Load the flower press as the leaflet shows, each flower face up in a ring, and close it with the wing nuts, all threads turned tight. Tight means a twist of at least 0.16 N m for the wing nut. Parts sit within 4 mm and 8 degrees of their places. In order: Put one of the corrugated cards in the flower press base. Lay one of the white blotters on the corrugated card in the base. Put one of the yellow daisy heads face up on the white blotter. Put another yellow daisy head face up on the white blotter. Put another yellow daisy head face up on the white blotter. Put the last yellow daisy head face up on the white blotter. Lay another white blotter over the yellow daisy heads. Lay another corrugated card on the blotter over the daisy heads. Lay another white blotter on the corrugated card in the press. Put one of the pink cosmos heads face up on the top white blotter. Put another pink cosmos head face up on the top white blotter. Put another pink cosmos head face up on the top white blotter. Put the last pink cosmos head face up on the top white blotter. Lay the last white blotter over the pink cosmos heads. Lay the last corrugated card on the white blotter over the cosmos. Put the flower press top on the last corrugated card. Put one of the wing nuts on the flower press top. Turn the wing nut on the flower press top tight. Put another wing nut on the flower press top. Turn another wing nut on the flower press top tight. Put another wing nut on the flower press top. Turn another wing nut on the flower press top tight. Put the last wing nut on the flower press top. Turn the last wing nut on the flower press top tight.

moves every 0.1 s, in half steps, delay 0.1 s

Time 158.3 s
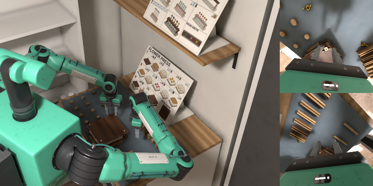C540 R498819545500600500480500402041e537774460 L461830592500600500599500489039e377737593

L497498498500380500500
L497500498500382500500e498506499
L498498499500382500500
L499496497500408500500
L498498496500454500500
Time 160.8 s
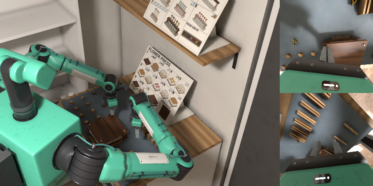C540 R499819545500600500480500402041e537773460 L462830592500600500517500401002e377736593

L498500496500620500500
L497500498500620500500e503498499
L497500498500620500500
L497500498500618500500e505500498
L496500500500618500500
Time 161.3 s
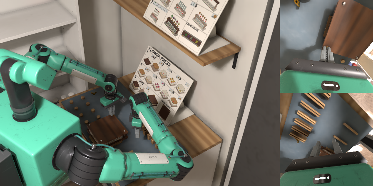C540 R499819545500600500480500402041e537774460 L462830591500600500418500442002e378735593

L497500501501620498500e503502499
L497500501501620498500
L497500501501620498500e507498499
L499500502500620500500
L499500502500620500500
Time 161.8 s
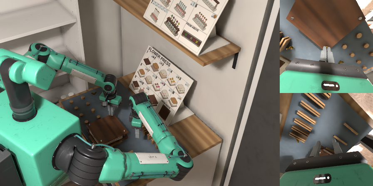C540 R498819545500600500480500402041e536773460 L461830591500600500413500549002e377734593

L500500500501612498500e503502499
L500500500501568498500
L501500498500524500500
hold
hold
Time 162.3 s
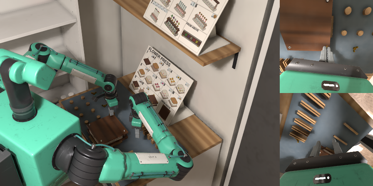C540 R498819545500600500480500402041e537774460 L461830592499600500460500592002e378734593

L499498497500500500500
hold
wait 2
L499498497500500500537
hold
hold
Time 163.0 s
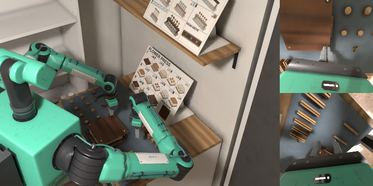C540 R498819545500600500480500402041e537774460 L461830592499600500460500592003e378734593

hold
L498498499500496500500
L500498500501464498500
L503500499501426498500
L501500498500406500500e508504498
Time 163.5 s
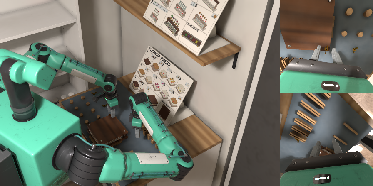C540 R498819545500600500480500402041e537774460 L461830592500600500450500587039e377734593

L501498498500402500500
L501496498500402500500
L499498497500400500500e503502499
L498498499500400500500
L499498497500400500500
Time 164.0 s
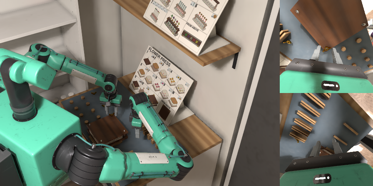C540 R498819545500600500480500402041e537774460 L461830592500600500401500514039e378735593

L499498497500400500500e505504498
L499500497500400500500
L500498500500402500500
L498498499500404500500e505504498
L498498499500434500500
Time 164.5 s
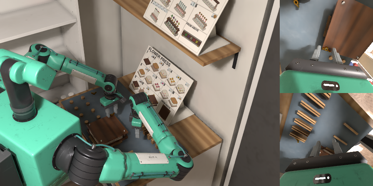C540 R498819545500600500480500402041e537774460 L462830592500600500430500428039e377736593

L499498497500474500500
hold
hold
L498498499500500500461
hold
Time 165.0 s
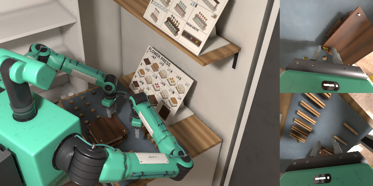C540 R498819545500600500480500402041e537774460 L462830592500600500454500411039e377735593

hold
hold
hold
hold
L498498499500516500500
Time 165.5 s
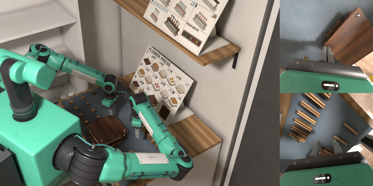C540 R498819545500600500480500402041e537774460 L462830592500600500455500411002e377735593

L498498499500554500500
L498498499500584500500e505502498
L498498499501594498500
L500498500501592498500e503498499
L499498502503580499500
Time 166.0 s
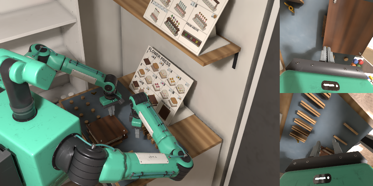C540 R498819545500600500480500402041e537773460 L461830591500600499416499446002e377736593

L501498503503566499500
L501498503501552498500
L501498503501536498500
L501498503501518498500
hold
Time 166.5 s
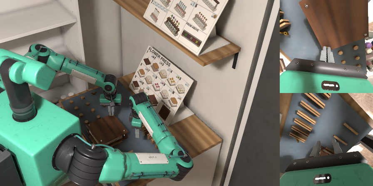C540 R498819545500600500480500402041e536774460 L461830591500600499400500501002e377736593

hold
L498498499500500500500
hold
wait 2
L498498499500500500500
hold
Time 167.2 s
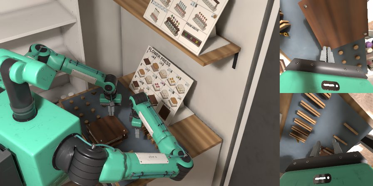C540 R498819545500600500480500402041e537774460 L461830591499600499400499501002e377736593

hold
hold
hold
L498498499500502500522
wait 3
L499488497501500498500
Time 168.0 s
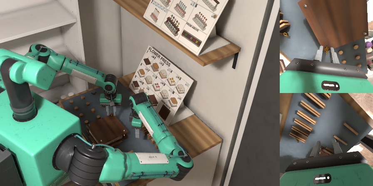C540 R498819545500600500480500402041e537774460 L461830591499600499400499501024e377736593

L499470502504500498500
L491462520503486499500
L474470550500462500500
L459484576500442500500
L455494585500434500500e468498505
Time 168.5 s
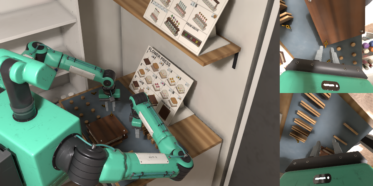C540 R499819545500600500480500402041e537774460 L459824597500600500401500488024e373733594

L454498586500432500500e473500503
L454498586500432500500e476504502
L455498585500432500500e477508501
L455498585500432500500e484510500
L455500585500432500500e491510500
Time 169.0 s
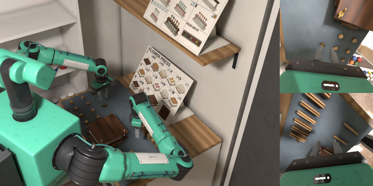C540 R498819545500600500480500402041e537774460 L446824620500600500427500431024e364733595

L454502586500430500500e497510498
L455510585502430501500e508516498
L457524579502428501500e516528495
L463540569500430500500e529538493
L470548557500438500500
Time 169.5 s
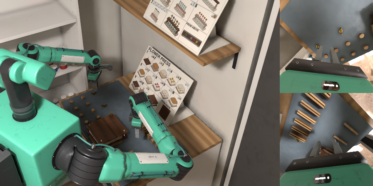C540 R498819545500600500480500402041e537774460 L434827644500600500486500401024e363736595

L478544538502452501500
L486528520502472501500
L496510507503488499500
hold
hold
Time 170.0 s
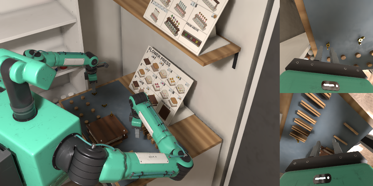C540 R498819545500600500480500402041e537774460 L429836654500600500524500403024e368744593

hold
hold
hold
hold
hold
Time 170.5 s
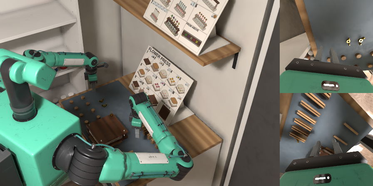C540 R498819545500600500480500402041e537774460 L429837654500600500524500403024e368744593

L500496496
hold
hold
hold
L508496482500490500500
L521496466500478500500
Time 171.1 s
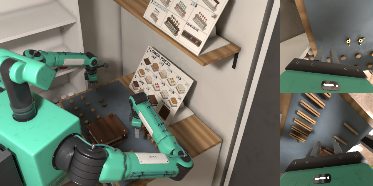C540 R498819545500600500480500402041e537774460 L429836654500600500523500403024e368744594

L536498449500464500500
L544498435500456500500e518488501
L545498433500454500500
L540496442500460500500
L527498460497474501500
